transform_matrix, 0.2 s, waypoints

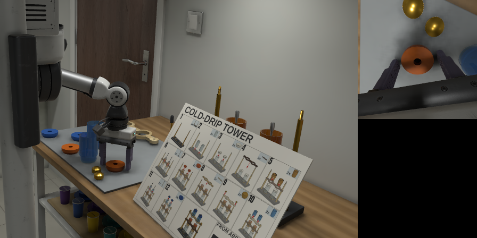R 593 102 27, 0 -1 -100, -35 94 0, 75. Base. Camera -218 -710 548, 77 56 -30, 60 -79 8
matrix: -0.937 -0.350 -0.002 0.593 -0.350 0.937 -0.006 0.102 0.004 -0.005 -1.000 0.027; gripper: 0.075
base: 0.000 0.000 0.000

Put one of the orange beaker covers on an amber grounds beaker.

matrix: -0.937 -0.351 -0.002 0.593 -0.351 0.937 -0.005 0.102 0.004 -0.004 -1.000 0.028; gripper: 0.051
